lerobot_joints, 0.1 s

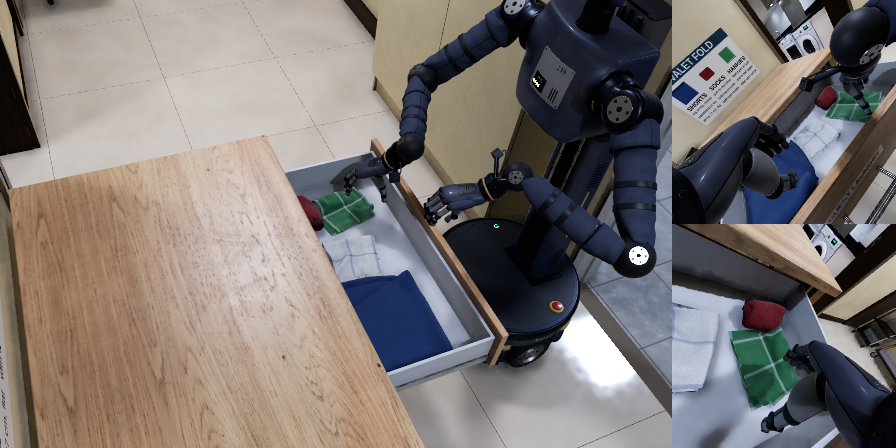R joints 41 20 -66 90 10 -96 95, 544 -109 718, -3 2 -100, 78 -62 -3, 90, tips 15 -6 125, 21 99 125, 4 99 125, -12 100 122, -27 98 106. L joints 25 51 -45 133 20 -64 44, 469 144 859, 25 -9 -97, -90 36 -26, 35, tips 15 -23 123, 21 -73 125, 4 -74 125, -12 -73 122, -28 -75 109. Torso joints 651. Base. Camera 1206 1046 2046, -30 -60 -74, -92 38 6
{"right_j1.pos": 41.3, "right_j2.pos": 19.6, "right_j3.pos": -65.5, "right_j4.pos": 89.6, "right_j5.pos": 9.9, "right_j6.pos": -96.1, "right_j7.pos": 94.9, "right_grip.pos": 94, "right_thumb_x.pos": 14.9, "right_thumb_y.pos": -5.9, "right_thumb_z.pos": 124.5, "right_index_x.pos": 21.1, "right_index_y.pos": 99.4, "right_index_z.pos": 125.0, "right_middle_x.pos": 3.7, "right_middle_y.pos": 99.2, "right_middle_z.pos": 125.0, "right_ring_x.pos": -12.5, "right_ring_y.pos": 100.0, "right_ring_z.pos": 121.5, "right_little_x.pos": -27.4, "right_little_y.pos": 98.1, "right_little_z.pos": 105.6, "left_j1.pos": 25.0, "left_j2.pos": 51.1, "left_j3.pos": -45.4, "left_j4.pos": 132.7, "left_j5.pos": 20.3, "left_j6.pos": -63.8, "left_j7.pos": 43.9, "left_grip.pos": 36, "left_thumb_x.pos": 15.5, "left_thumb_y.pos": -23.4, "left_thumb_z.pos": 123.5, "left_index_x.pos": 21.0, "left_index_y.pos": -72.7, "left_index_z.pos": 125.1, "left_middle_x.pos": 3.9, "left_middle_y.pos": -74.0, "left_middle_z.pos": 125.2, "left_ring_x.pos": -12.3, "left_ring_y.pos": -73.0, "left_ring_z.pos": 121.7, "left_little_x.pos": -27.9, "left_little_y.pos": -75.2, "left_little_z.pos": 108.9, "t1.pos": 650.6, "forward.pos": 0.0, "left.pos": 0.0, "turn_left.pos": 0.0}

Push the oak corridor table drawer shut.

{"right_j1.pos": 43.8, "right_j2.pos": 22.3, "right_j3.pos": -64.0, "right_j4.pos": 93.7, "right_j5.pos": 13.2, "right_j6.pos": -97.4, "right_j7.pos": 90.1, "right_grip.pos": 94, "right_thumb_x.pos": 14.9, "right_thumb_y.pos": -5.8, "right_thumb_z.pos": 124.5, "right_index_x.pos": 21.1, "right_index_y.pos": 98.7, "right_index_z.pos": 124.7, "right_middle_x.pos": 3.6, "right_middle_y.pos": 99.4, "right_middle_z.pos": 125.0, "right_ring_x.pos": -12.4, "right_ring_y.pos": 99.3, "right_ring_z.pos": 122.1, "right_little_x.pos": -27.6, "right_little_y.pos": 99.8, "right_little_z.pos": 105.4, "left_j1.pos": 14.9, "left_j2.pos": 48.7, "left_j3.pos": -45.7, "left_j4.pos": 138.2, "left_j5.pos": 1.9, "left_j6.pos": -66.6, "left_j7.pos": 52.6, "left_grip.pos": 30, "left_thumb_x.pos": 15.9, "left_thumb_y.pos": -31.8, "left_thumb_z.pos": 122.0, "left_index_x.pos": 21.0, "left_index_y.pos": -67.8, "left_index_z.pos": 124.1, "left_middle_x.pos": 3.9, "left_middle_y.pos": -72.2, "left_middle_z.pos": 124.6, "left_ring_x.pos": -12.4, "left_ring_y.pos": -72.5, "left_ring_z.pos": 121.7, "left_little_x.pos": -27.9, "left_little_y.pos": -74.7, "left_little_z.pos": 108.9, "t1.pos": 650.4, "forward.pos": 0.1, "left.pos": 0.0, "turn_left.pos": 0.0}
